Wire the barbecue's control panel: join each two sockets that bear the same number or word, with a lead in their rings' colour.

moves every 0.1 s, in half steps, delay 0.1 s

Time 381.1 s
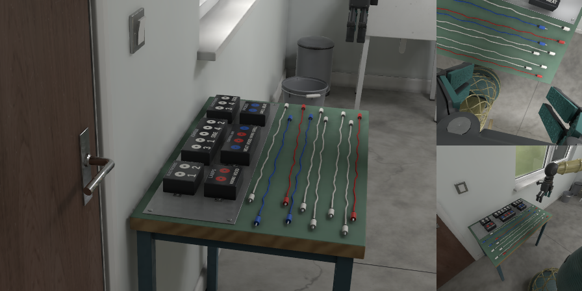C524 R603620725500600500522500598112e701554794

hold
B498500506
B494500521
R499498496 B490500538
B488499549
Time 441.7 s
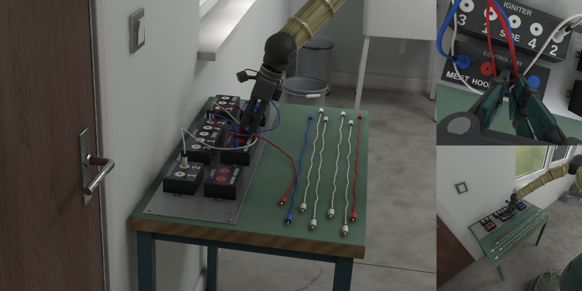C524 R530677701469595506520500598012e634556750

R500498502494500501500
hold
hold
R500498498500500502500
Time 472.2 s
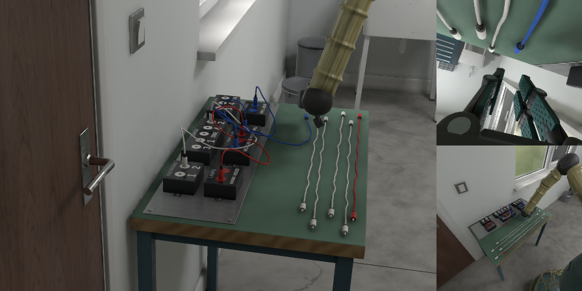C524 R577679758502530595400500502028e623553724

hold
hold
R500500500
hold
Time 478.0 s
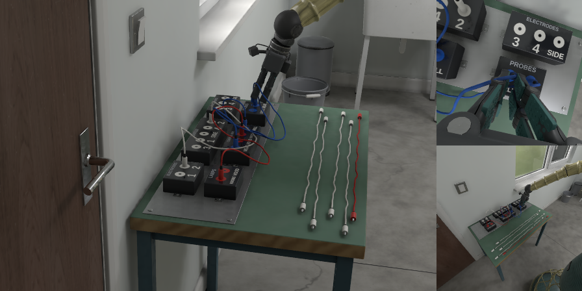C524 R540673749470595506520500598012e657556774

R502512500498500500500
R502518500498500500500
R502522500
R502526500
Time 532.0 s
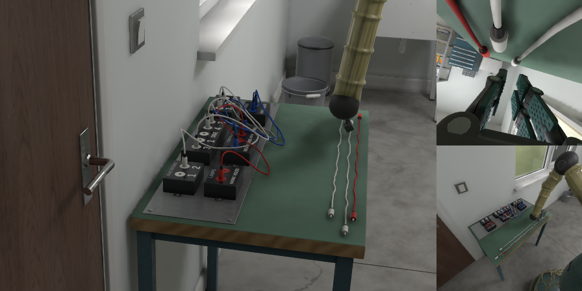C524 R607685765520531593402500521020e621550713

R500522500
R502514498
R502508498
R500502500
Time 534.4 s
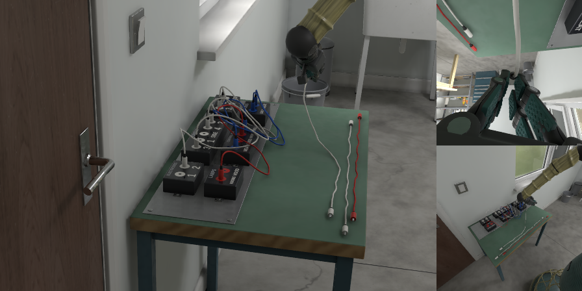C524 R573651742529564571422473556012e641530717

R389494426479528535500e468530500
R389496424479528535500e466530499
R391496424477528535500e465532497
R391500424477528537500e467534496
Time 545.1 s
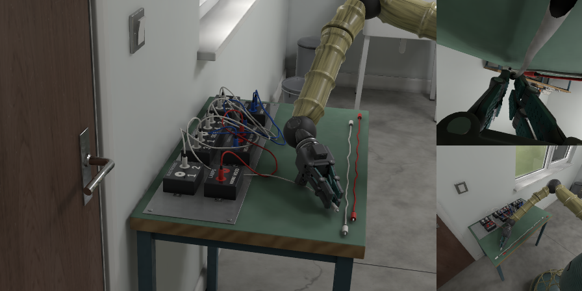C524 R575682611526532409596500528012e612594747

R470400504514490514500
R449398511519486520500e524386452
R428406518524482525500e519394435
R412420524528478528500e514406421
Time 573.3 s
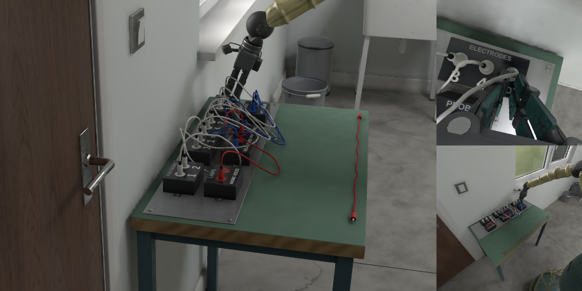C524 R520679776468595506521501598012e642565769

hold
hold
hold
R502498498500500500516
hold
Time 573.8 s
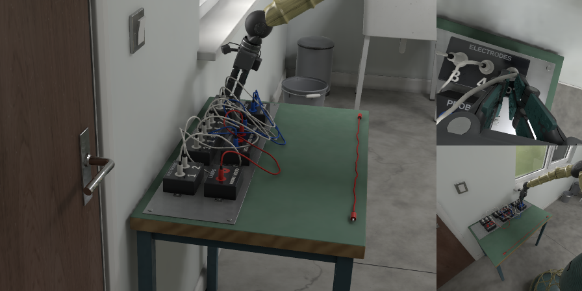C524 R520679776470595506521501598012e642565769

hold
hold
R500498500
hold
hold
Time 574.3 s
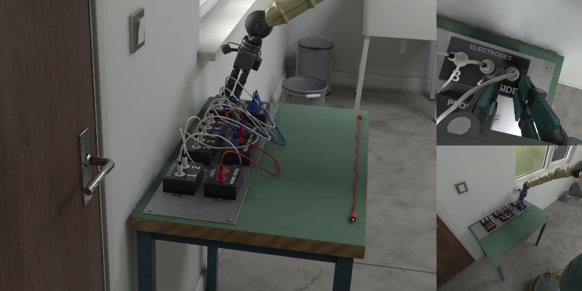C524 R520679776470595506521501598028e642565769

hold
R504482497e511494507
R510460497
R518434496
R523418493502498498500
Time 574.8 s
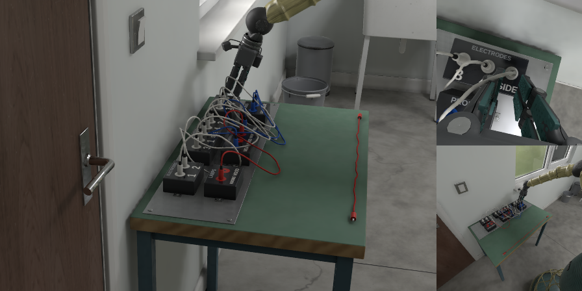C524 R521673776469595506521501598028e646561770

R521410493505494493500
R524412495510488485500e523464489
R538432495515480476500e514468482
R554454495520474469500e506466473
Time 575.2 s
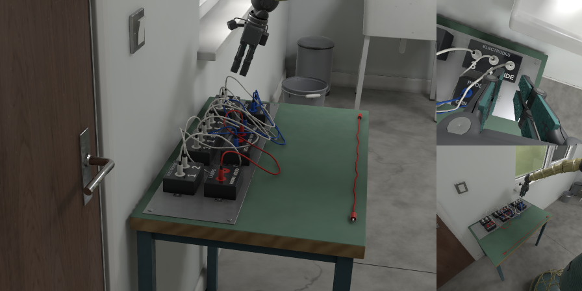C524 R526655775476597509514495599028e652552767

R570474493523472465500e504464469
R581484489525470462500e506462467
R591494490525470460500e509460464
R597494489525470460500e511458462
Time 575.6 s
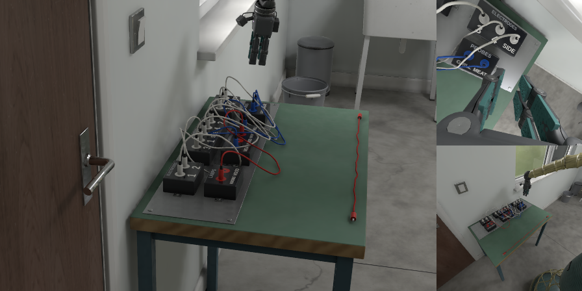C524 R542650774497597523489477597028e655544761

R601494488525470460500e513458462
R603492484525468458500e513458460
R605494484525470458500e512458456
R605496484525470460500e512458452
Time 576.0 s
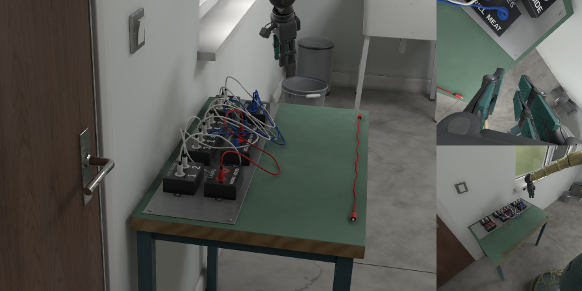C524 R564648771517589541459468585028e659534753

R605496484525470460500e511460450
R605496482525470460500e511462448
R605498482525470460500e507464445
R603498482525470460500e504466443
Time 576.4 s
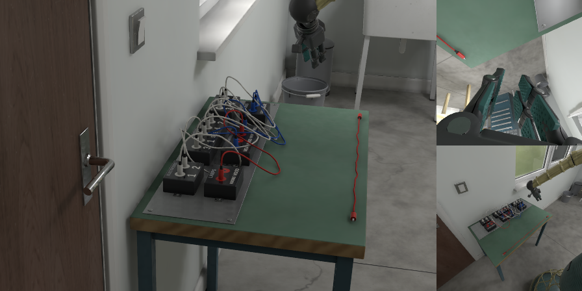C524 R587648768527573562433469567028e662526742

R602506480525470460500e494474442
R600520480525470460500e482484440
R594542481525470460500e457500437
R584560483525470462500e429522439
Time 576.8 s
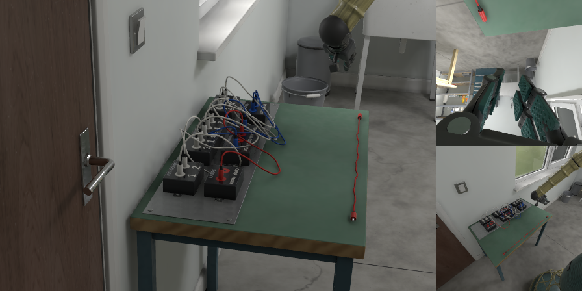C524 R608650764529552580412481544028e658522729

R563580485521474465500e402546445
R541592488516478472500e389570454
R519594491511486480500e397578472
R505584495507492489500e416576487
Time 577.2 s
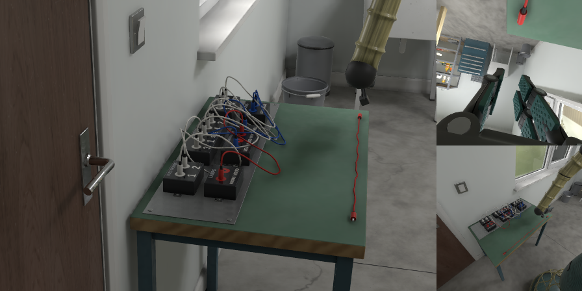C524 R621668761522533592403497524028e636535719

R500562500
R500542500
R500520498
hold
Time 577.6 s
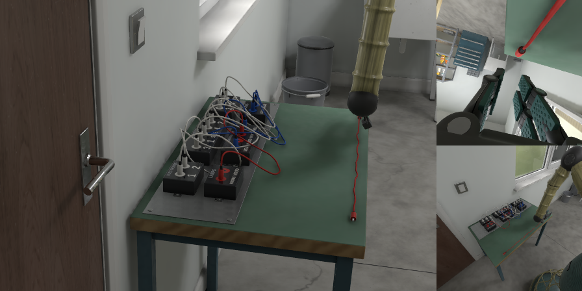C524 R621680761521530593403500522028e627545718

hold
hold
R500506502498502500493
R498512502
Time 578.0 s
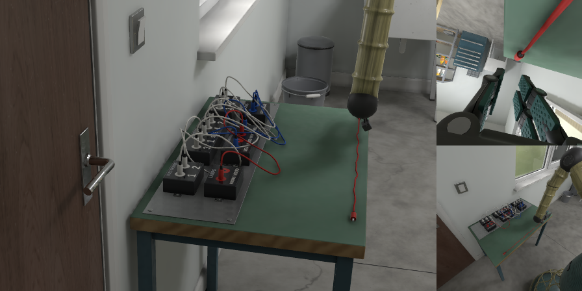C524 R621681761521530593403500522027e627545719

R498518502500502500500
R498524502500504500500e483524508
R498528500e481526511
R500528500e483524506
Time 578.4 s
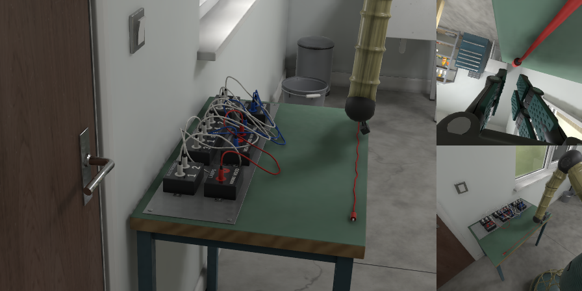C524 R620685762524531592403500525021e624549720

R502522500
R500512500
R500506500
hold
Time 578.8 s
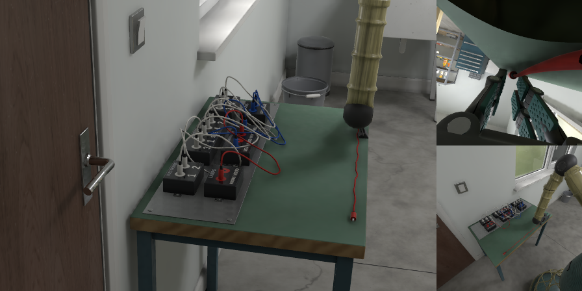C524 R620689762524531592403500525021e622552720

hold
R500502500500500500480
hold
hold
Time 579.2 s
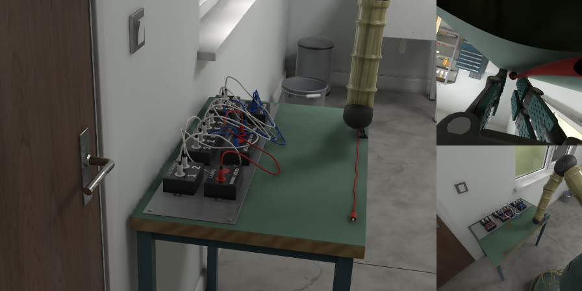C524 R620689762524531592403500525012e621553720

hold
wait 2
R500484500
R498462500e529462504
R497432496497502505500e554436509
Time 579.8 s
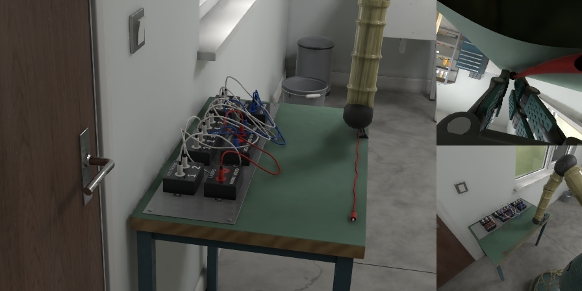C524 R620687762524531592403500525012e624549720

R491410493495508509500e576418510
R471402480490514515500e588414510
R447404463487518522500e586424511
R429414449483522526500e572442510
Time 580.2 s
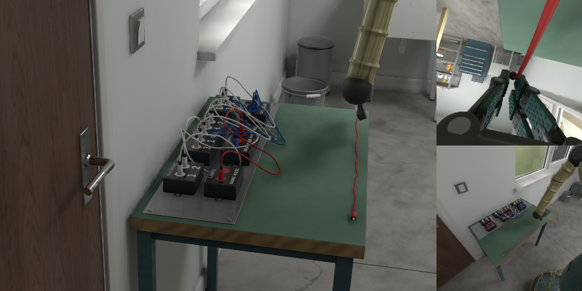C524 R616668759527539588405493532012e642531723

R420426442482526529500e554462511
R411442437480526531500e532480510
R404456432480528533500e513494508
R400472429479528535500e495506507
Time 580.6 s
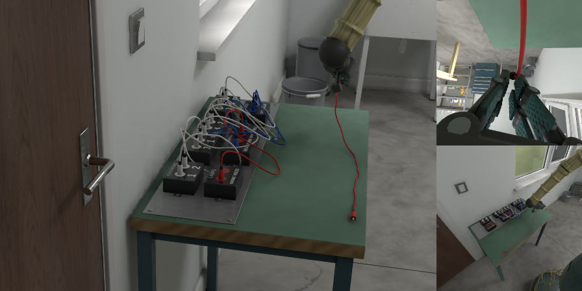C524 R597653746532557576417479551012e650526725

R397486425477528537500e485512506
R397494425477530537500e478518505
R399496425477530537500e476520503
R401498425477530537500e476520501
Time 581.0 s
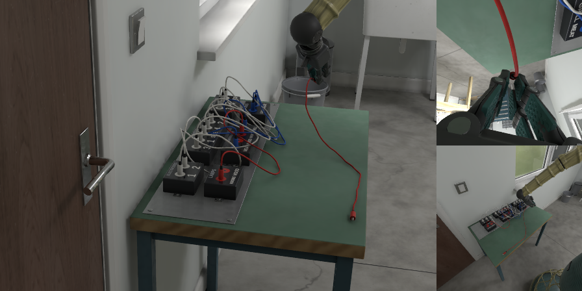C524 R575650730528577558438469572012e646529725

R403498424477530537500e476518499
R403500424477530539500e478518499
R405500426477530539500
R409502428475530538500
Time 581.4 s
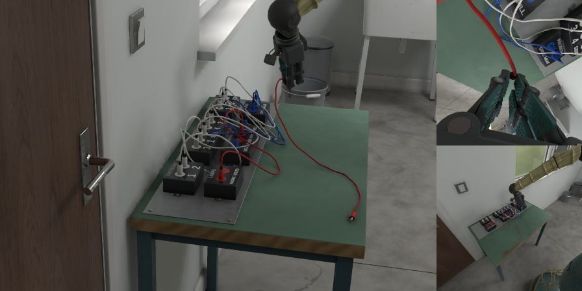C524 R554649713516591538465469588012e641532724

R414504431475530538500
R418504434475530540500e485512496
R425506438477530539500e489508495
R436520444477530537500
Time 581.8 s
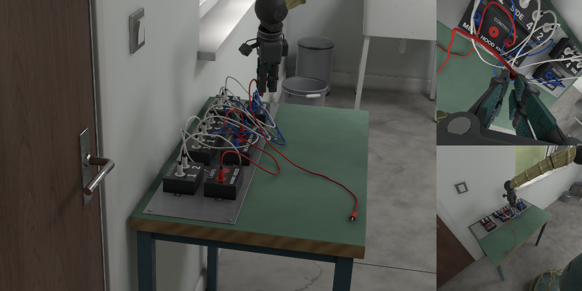C524 R536649698496598520494480598012e638535722

R449536452477528537500
R472556470480524533500
R492570487483520526500
R501580496490512515500
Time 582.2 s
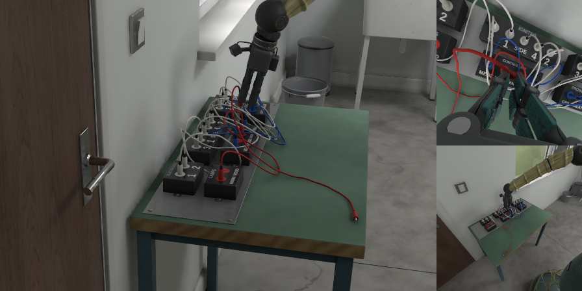C524 R527657690474596508516496599012e636535718

R502578500495506507500e474522487
R502564500e475522493
R502542502
R502520500
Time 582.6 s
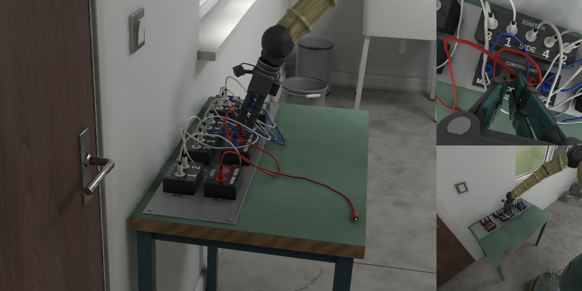C524 R527672690470595506521501598012e631539716

hold
hold
hold
R502502500
R502506500498500500500
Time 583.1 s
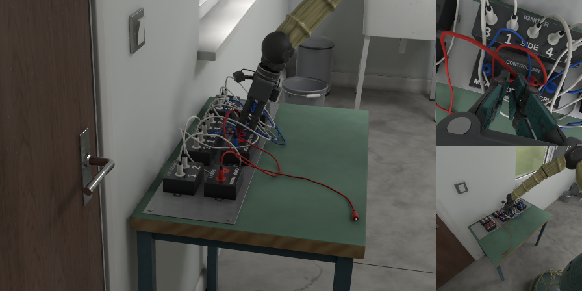C524 R527673690470595506521501598012e631539716

R502512500
R502516500
R500520500
R500522500
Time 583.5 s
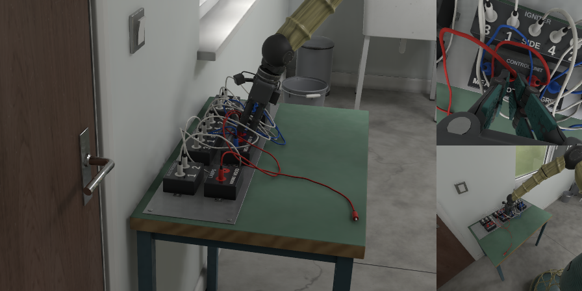C524 R527676690470595505521501598012e629541715

R500524500
R500524500
R500526500500500500500
R500524500
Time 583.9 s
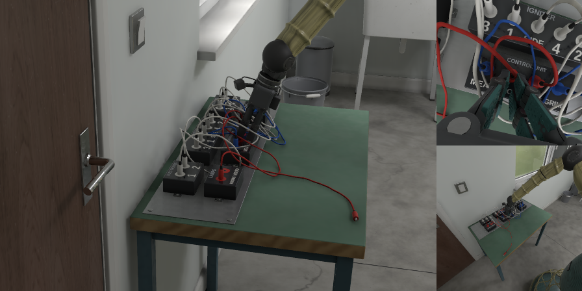C524 R527680690468595505521502598012e628541713

hold
hold
R500516500
R500510500
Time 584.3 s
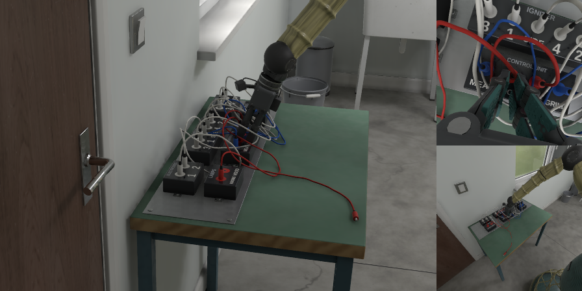C524 R527680690467594505521502598012e628541712

R500504500
R500498500
R500496500
hold
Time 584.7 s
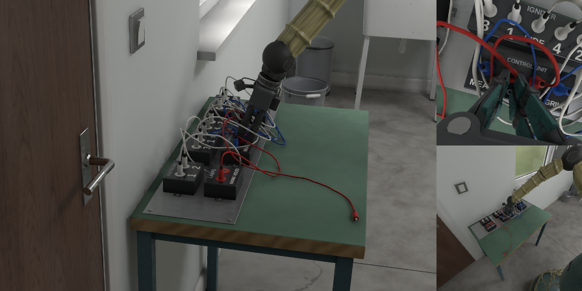C524 R527679690469595505521502598012e628542714

hold
R500498500500500500516
hold
hold
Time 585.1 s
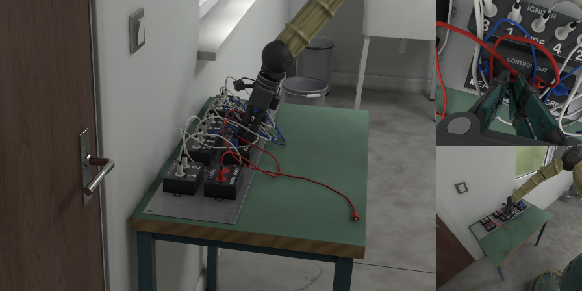C524 R527679690469595505521502598025e628542715

hold
hold
hold
R506482499
